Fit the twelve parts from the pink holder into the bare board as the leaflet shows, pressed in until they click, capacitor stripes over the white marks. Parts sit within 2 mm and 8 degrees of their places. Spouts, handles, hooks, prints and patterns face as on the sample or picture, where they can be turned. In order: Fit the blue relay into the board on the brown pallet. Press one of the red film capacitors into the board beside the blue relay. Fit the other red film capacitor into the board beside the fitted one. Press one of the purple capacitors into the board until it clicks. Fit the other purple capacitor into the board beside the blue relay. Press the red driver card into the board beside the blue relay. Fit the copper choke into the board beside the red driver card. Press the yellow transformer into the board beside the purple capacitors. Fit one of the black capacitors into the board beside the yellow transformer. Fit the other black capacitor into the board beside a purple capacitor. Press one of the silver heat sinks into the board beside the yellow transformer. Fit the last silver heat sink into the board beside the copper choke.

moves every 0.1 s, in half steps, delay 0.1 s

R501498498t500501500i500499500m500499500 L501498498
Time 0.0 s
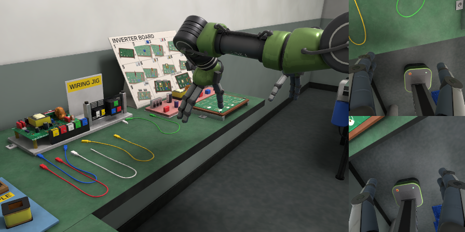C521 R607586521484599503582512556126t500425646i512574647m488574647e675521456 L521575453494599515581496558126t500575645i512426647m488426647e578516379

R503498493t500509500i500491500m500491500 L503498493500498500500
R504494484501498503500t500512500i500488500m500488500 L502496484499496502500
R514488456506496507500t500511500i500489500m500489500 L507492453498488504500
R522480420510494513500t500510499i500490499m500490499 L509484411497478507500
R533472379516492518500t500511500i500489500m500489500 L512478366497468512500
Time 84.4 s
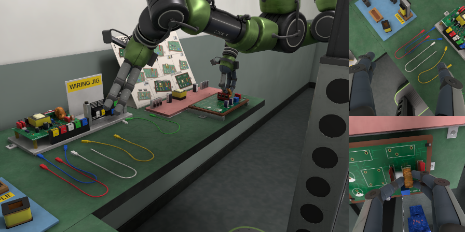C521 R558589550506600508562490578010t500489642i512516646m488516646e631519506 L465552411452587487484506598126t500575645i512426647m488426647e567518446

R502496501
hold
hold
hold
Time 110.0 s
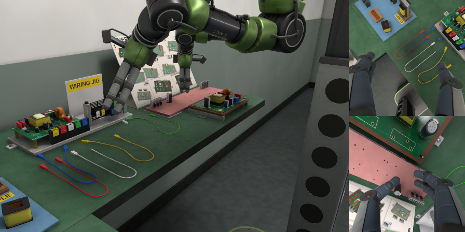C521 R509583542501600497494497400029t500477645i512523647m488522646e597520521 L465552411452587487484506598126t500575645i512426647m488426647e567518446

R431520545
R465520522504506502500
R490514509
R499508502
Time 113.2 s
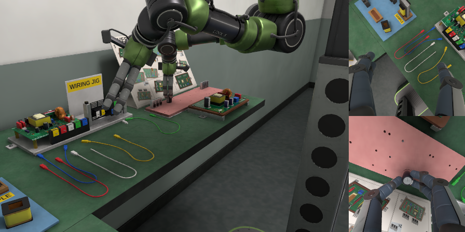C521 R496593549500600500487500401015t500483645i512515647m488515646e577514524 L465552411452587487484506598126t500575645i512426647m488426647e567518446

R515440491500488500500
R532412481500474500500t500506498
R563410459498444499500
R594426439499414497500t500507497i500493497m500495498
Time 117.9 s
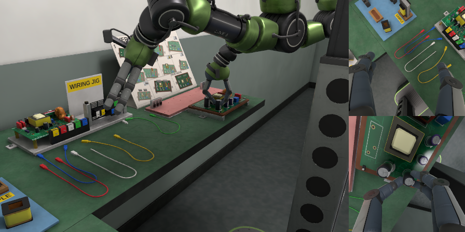C521 R543590517507600500599493486012t500486643i512516646m488515646e640518522 L465552411452586487484506598126t500575645i512426647m488426647e567518446

R502500501
R502496501
hold
hold
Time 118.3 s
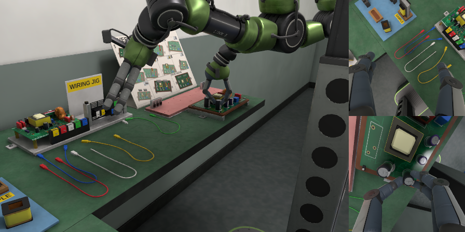C521 R543590518508600500599492486012t500486643i512515647m488515646e641518522 L465552411452587487484506598126t500575645i512426647m488426647e567518446

hold
R500502500t500520491i500481492m500482493
R500506500t500514494i500485494m500487495
Rt500511497i500488496m500490497
Rt500508498i500490497m500492498
Rt500506498i500492497m500493498
Rt500505498m500494498
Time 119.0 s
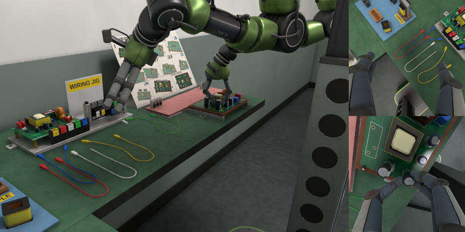C521 R543590518508600500599492486014t500485644i512516647m488516646e641517522 L465552411452586487484506598126t500575645i512426647m488426647e567518446

Rt500504499i500493498m500495498
Ri500494498
Rt500502499i500497499m500497499
Rt500501500i500499500m500499500
Rt500499500i500501500m500501500
Rt500497500i500502500m500503500
Rt500496500i500504500m500504500
hold
Rt500499500
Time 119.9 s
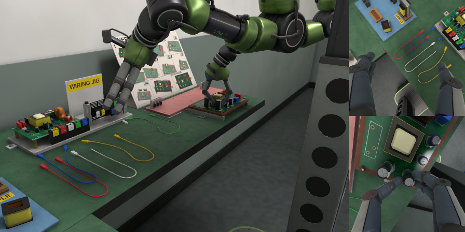C521 R543590518508600500599492486021t500481644i512520647m488519646e641518522 L465552411452587487484506598126t500575645i512426647m488426647e567518446

Rt500498501i500502500m500502500
R503492499t500498501
R503480499t500497501
R500466500
R496458500500502500500
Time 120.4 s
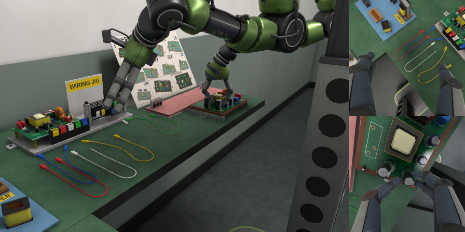C521 R543589518508600500599492486026t500479645i512522647m488522646e641517522 L465552411452587487484506598126t500575645i512426647m488426647e567518446

R475460507500506500500
R444474516499514497500
R404488527497524497500
R367498538496534494500
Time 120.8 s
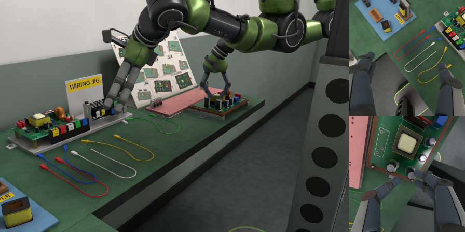C521 R540583519508600499598492483027t500478645i512522647m488522646e638518522 L465552411452586487484506598126t500575645i512426647m488426647e567518446

R341500544496540494500
R326498549497542492500
R326498549497542492500
R330496549497542492500
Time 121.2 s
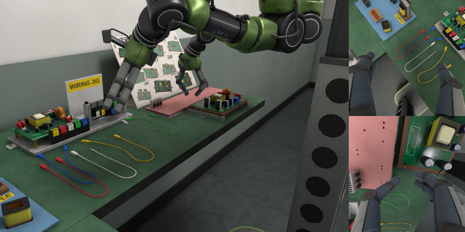C521 R515583525511599494592487463027t500478645i512522647m488522646e611521520 L465552411452587487484506598126t500575645i512426647m488426647e567518446

R352502543498538495500
R381510535500530496500
R424520522499520497500
R460526512
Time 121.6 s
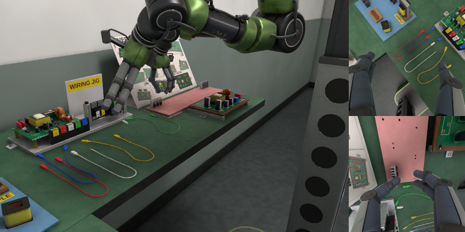C521 R488584533514598490580482443027t500478645i512522647m488522646e580515523 L465552411452587487484506598126t500575645i512426647m488426647e567518446

R487522505
R501514503
hold
hold
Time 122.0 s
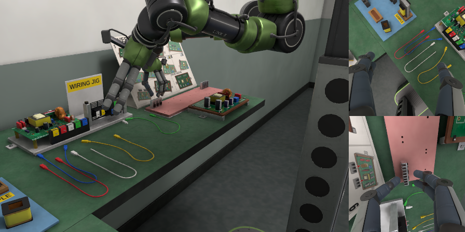C521 R483587535515598488578481440027t500478645i512522647m488522646e573512523 L465552411452587487484506598126t500575645i512426647m488426647e567518446

R503500499
hold
Rt500503500i500496499m500496500
R503504499t500502500i500497499m500498500
R503512499i500496499m500497500
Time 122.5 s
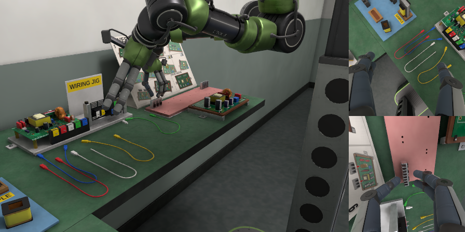C521 R483588535514598489578482440025t500479645i512521647m488521646e573512523 L465552411452587487484506598126t500575645i512426647m488426647e567518446

R503520499t500501500
R502524501t500505499i500496499m500496499
R502522501t500501500i500500501m500499500
R502518501t500503499i500498499m500497499
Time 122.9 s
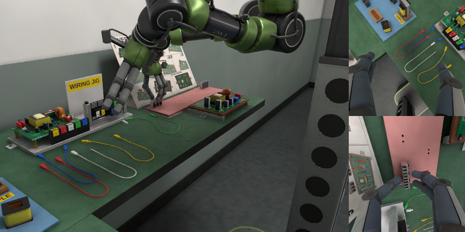C521 R483591534515598489578481440019t500482645i512517646m488518646e572511523 L465552411452587487484506598126t500575645i512426647m488426647e567518446

Rt500499501i500501501m500501501
Rt500499501
hold
hold
hold
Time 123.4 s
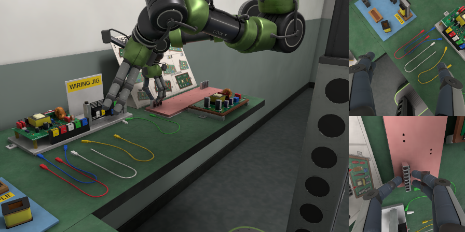C521 R483593535514598489578482440020t500481645i512518647m488518647e571511524 L465552411452587487484506598126t500575645i512426647m488426647e567518446

hold
Rt500504500i500495500m500495500
Rt500505500m500494500
Rt500505500i500494500
Rt500505500i500494500m500494500
Rt500501499i500499499m500498499
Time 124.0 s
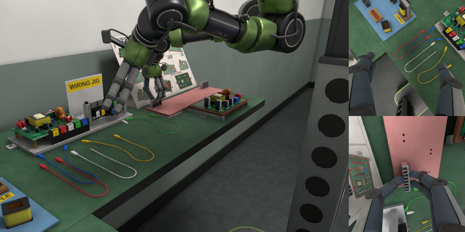C521 R483593535514598489578482440011t500485646i512514647m488514647e571511523 L465552411452587487484506598126t500575645i512426647m488426647e567518446

Rt500504498i500497498m500496498
R504498502t500505498i500496498m500495498
R504486502t500506498
R508472501
R527456503t500506498i500495499m500495498
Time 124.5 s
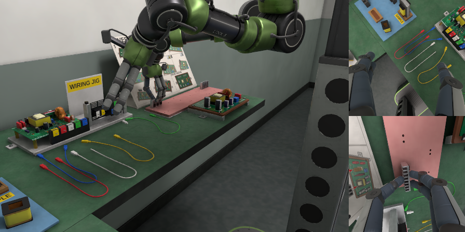C521 R483592535514598489578482440009t500486645i512513646m488513647e572511524 L465552411452587487484506598126t500575645i512426647m488426647e567518446

R554450505499500497500t500507497i500494498
R598462510t500508497m500493498
R633478514497500497500
R660494516496500494500
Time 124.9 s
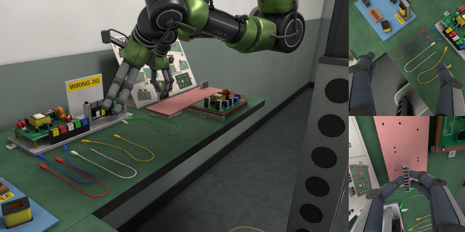C521 R493585536515598488578481440008t500487645i512512647m488512647e581515523 L465552411452587487484506598126t500575645i512426647m488426647e567518446

R666498517496500494500
R655500517496500494500
R637500514496500494500
R598502510
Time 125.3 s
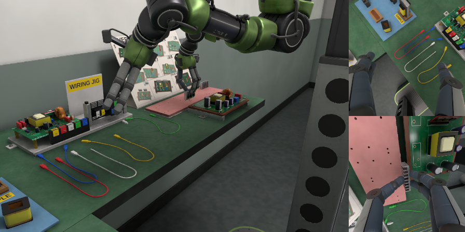C521 R520585539518597486577477440008t500487645i512512647m488512647e606521521 L465552411452587487484506598126t500575645i512426647m488426647e567518446

R560504506
R527508503
R511508500
hold
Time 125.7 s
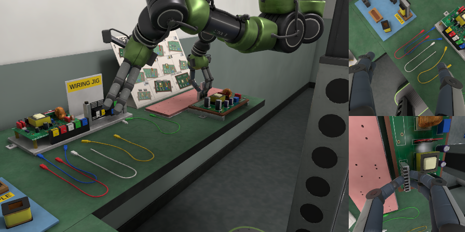C521 R530586539519597485577476441008t500487645i512512647m488512647e617521519 L465552411452587487484506598126t500575645i512426647m488426647e567518446

R502502501
hold
hold
hold
hold
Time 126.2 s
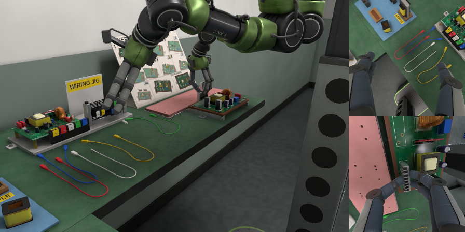C521 R530586540519597485577475441008t500487645i512512647m488512647e617521519 L465552411452587487484506598126t500575645i512426647m488426647e567518446

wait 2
R503502499498498499500
R503504499496498498500
R503508499
R503510499
R503512499
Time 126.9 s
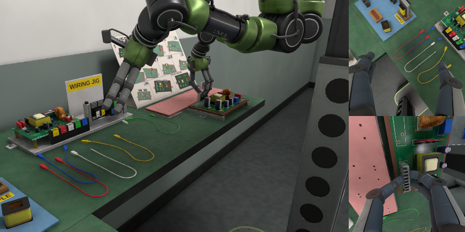C521 R530587540520597484577474442008t500487645i512512647m488512647e617521519 L465552411452587487484506598126t500575645i512426647m488426647e567518446

R503510499
R503508499
hold
hold
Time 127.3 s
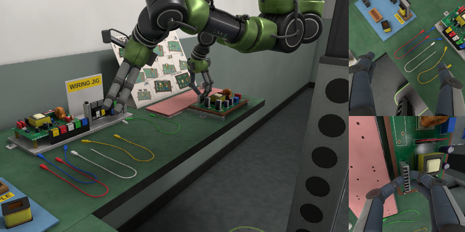C521 R531589540520597484577474442008t500487645i512512647m488512647e617521519 L465552411452587487484506598126t500575645i512426647m488426647e567518446

hold
R502502501t500514494i500489495m500488494
R500506500498500499500t500522489i500482492m500481491
R500510500t500524487i500480491m500480490
R500516500497500497500m500480490
R500520500497500497500i500480491
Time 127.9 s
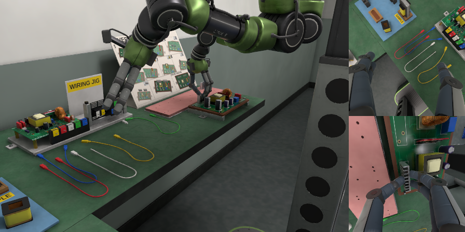C521 R530589540521596483577473442006t500488644i512512646m488512646e616521520 L465552411452587487484506598126t500575645i512426647m488426647e567518446

R499524502497500497500
R501526503497500497500
R502528501
hold
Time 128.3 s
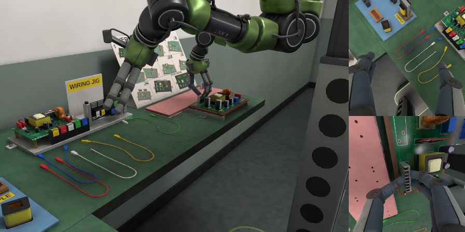C521 R530590540523596481576470442006t500490643i512513646m488513646e613521520 L465552411452586487484506598126t500575645i512426647m488426647e567518446

hold
hold
R503516499
R504508500
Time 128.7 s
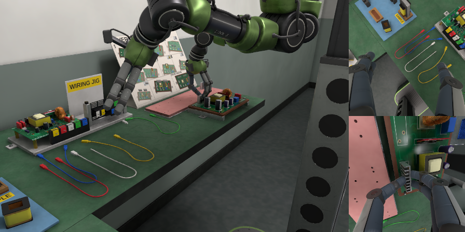C521 R530590540524595481576469443006t500490643i512514646m488513646e613521520 L465552411452586487484506598126t500575645i512426647m488426647e567518446

R503500499
R503494499
hold
hold
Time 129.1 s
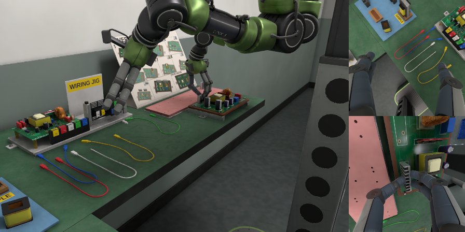C521 R530590540524595481576469443006t500490643i512513646m488513646e613522520 L465552411452587487484506598126t500575645i512426647m488426647e567518446

hold
Rt500517492i500484494m500484494
Rt500506497i500495498m500495498
Rt500499500i500501500m500501500
Rt500498500i500502500m500502500
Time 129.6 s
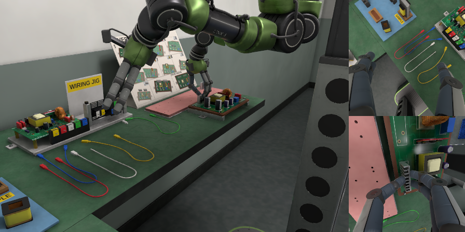C521 R530590540523595481576470443008t500488644i512514647m488514647e614521520 L465552411452587487484506598126t500575645i512426647m488426647e567518446

Rt500497500i500503500m500503500
hold
Rm500502499
Rt500498500
R502498501t500497501i500501500m500502500
R503492499t500497501
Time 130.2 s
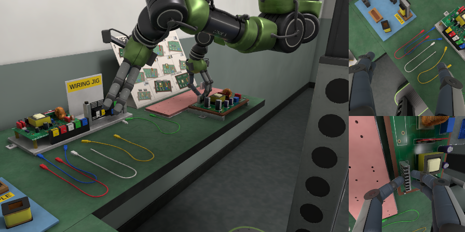C521 R530589540523595481576470443015t500485644i512517647m488517646e614521520 L465552411452587487484506598126t500575645i512426647m488426647e567518446

R503480499t500497501i500501500
R504460500
R506440502502504501500
R512438512507516505500
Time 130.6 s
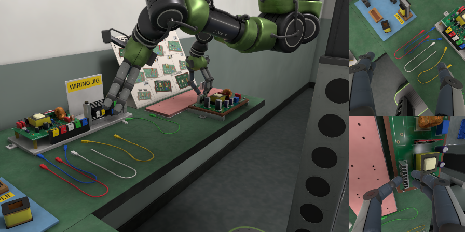C521 R530585540523595481576470442019t500482645i512517647m488518647e614521520 L465552411452587487484506598126t500575645i512426647m488426647e567518446

R523450523514534508500
R541470541524558516500
R555486555529582523500
R565496568530598532500
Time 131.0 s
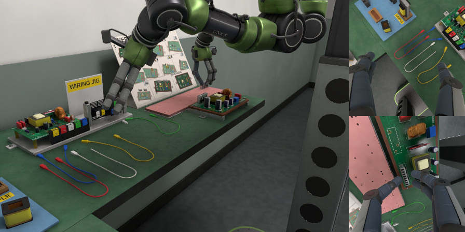C521 R534577545513598486562480424019t500481645i512518647m488518647e620521519 L465552411452587487484506598126t500575645i512426647m488426647e567518446

R569498574527606539500
R571500575521610543500
R573500576515610547500
R570502577507610551500
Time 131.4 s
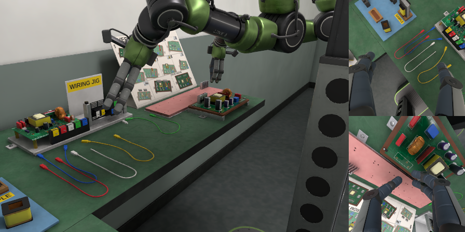C521 R545577557486599500507501400019t500481645i512518647m488518647e634519514 L465552411452587487484506598126t500575645i512426647m488426647e567518446

R568502576501606555500
R564500570495596554500
R557500560490582550500
R541500543491558537500
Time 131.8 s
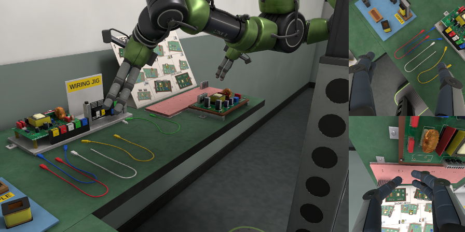C521 R556577570461590516449493414019t500481645i512518647m488518647e643516505 L465552411452587487484506598126t500575645i512426647m488426647e567518446

R524500525495536524500
R511500511
hold
hold
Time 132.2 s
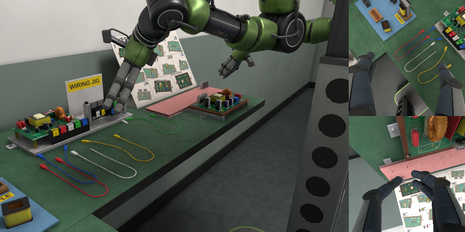C521 R560577575452585523434482427019t500481645i512518647m488518647e643514498 L465552411452587487484506598126t500575645i512426647m488426647e567518446

R500500500500500500500
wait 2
B500504500
B501514500
B502529501
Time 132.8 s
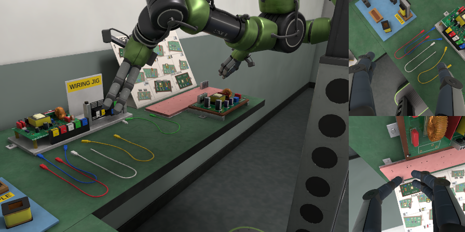C521 R560577575452585522434482427019t500481645i512518647m488518647e643514498 L465552411452586486484506598126t500575645i512426647m488426647e567518446

B503543501
B503551501
B503553501
B503549501
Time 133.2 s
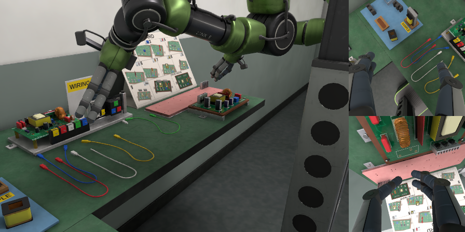C521 R547577561452585522434482427019t500481645i512518647m488518647e632514486 L452552396452587486483506598126t500575645i512426647m488426647e555518433

B503540501
B502525500
B501509500
hold
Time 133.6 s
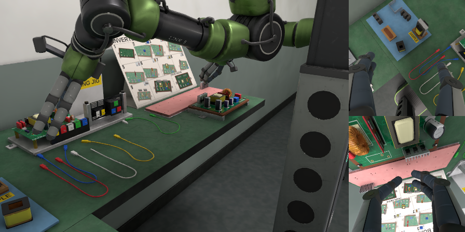C521 R536577548453585523434483427019t500481645i512518647m488518647e620514473 L441553384452587487483506598126t500575645i512426647m488426647e545518421

hold
hold
hold
hold
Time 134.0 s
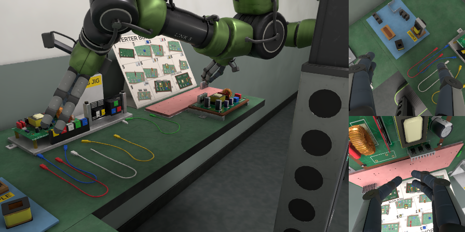C521 R538577551452585522434482427019t500481645i512518647m488518647e620514473 L444552387451586486483506598126t500575645i512426647m488426647e545518421

hold
hold
hold
hold
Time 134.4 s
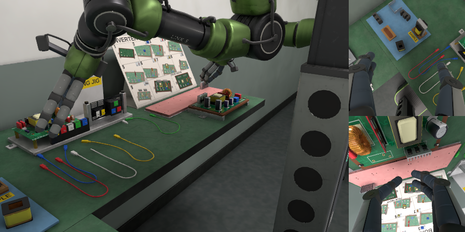C521 R537577549452585523434482427019t500481645i512518647m488518647e620514473 L442552385452587487483506598126t500575645i512426647m488426647e544518421

R504500502
hold
hold
hold
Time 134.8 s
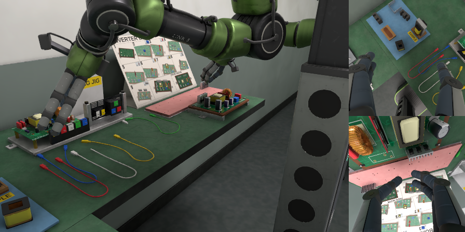C521 R537577550452585522434482427019t500481645i512518647m488518647e620514473 L443552386452586486483506598126t500575645i512426647m488426647e544518421

hold
hold
R501500503
R501500507497504501500
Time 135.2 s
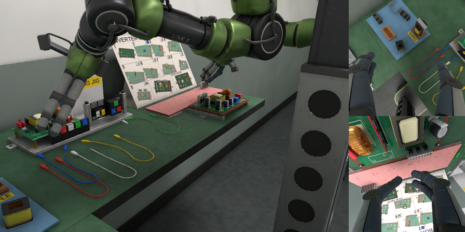C521 R537577550452585522434482427019t500481645i512518647m488518647e620514473 L443552385452587486483506598126t500575645i512426647m488426647e544518421

R501500520492512499500
R502498548479532498500
R503498581468554498500
R505498614459578500500
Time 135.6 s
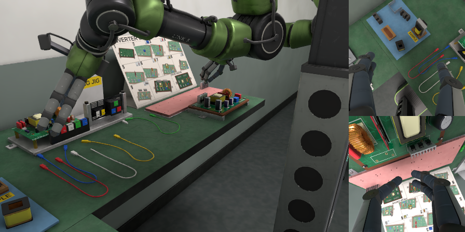C521 R537577554455587522427478436019t500481645i512518647m488518647e616516474 L443552385452586486483506598126t500575645i512426647m488426647e544518421

R507498635456592501500
R506496648457602499500
R508496648461606499500
R509502646466606499500
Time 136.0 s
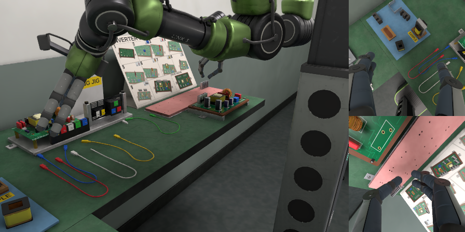C521 R538577577465592521406467490019t500481645i512518647m488518647e595521491 L443552386452587486483506598126t500575645i512426647m488426647e544518421

R510512638470602499500
R508534616470586494500
R507550587470566490500
R505550550475540487500
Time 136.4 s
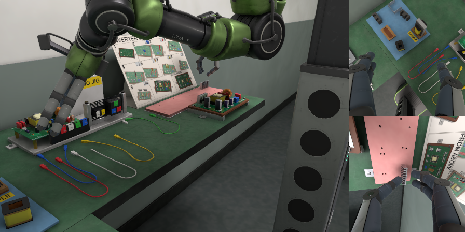C521 R540581600479596519417472548019t500481645i512518647m488518647e579518518 L443552386452587486483506598126t500575645i512426647m488426647e544518421

R504538521482520490500
R501522503
R502508496496500498500
R502500496
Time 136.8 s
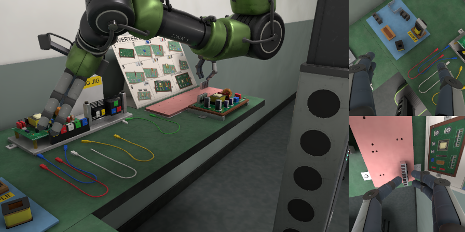C521 R540588605486598511423482561019t500481645i512518647m488518647e573511533 L443552386452587486483506598126t500575645i512426647m488426647e544518421

hold
hold
hold
R501506498
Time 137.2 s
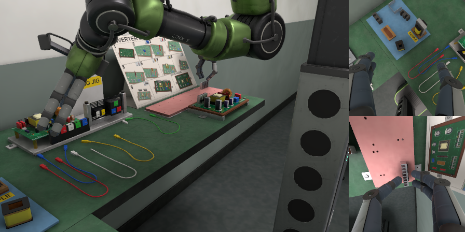C521 R540588604486598511422482560019t500481645i512518647m488518647e572511533 L443552386452587486483506598126t500575645i512426647m488426647e545518421

R501512498
R503520499
R503524499
R503522499
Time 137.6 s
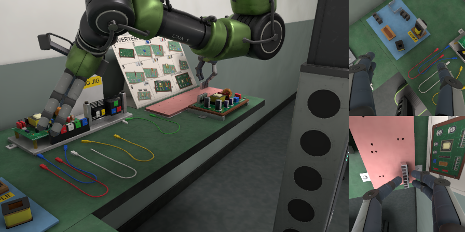C521 R540590605486598511422482560019t500481645i512518647m488518647e572511534 L443552386452587486483506598126t500575645i512426647m488426647e544518421

R501518498
hold
hold
hold
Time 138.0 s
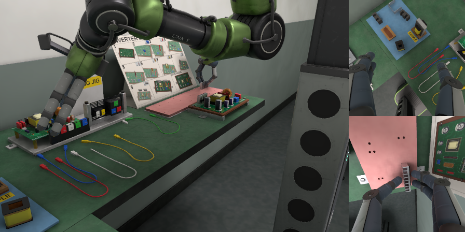C521 R540593605486598511422482560019t500481645i512518647m488518647e572510535 L443552386452587486483506598126t500575645i512426647m488426647e544518421

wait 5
Rt500504500i500495500m500495500
R502498496
Rt500504500i500495500m500495500
Rt500504500i500494500m500495500
R501498498t500502500i500494500m500495500
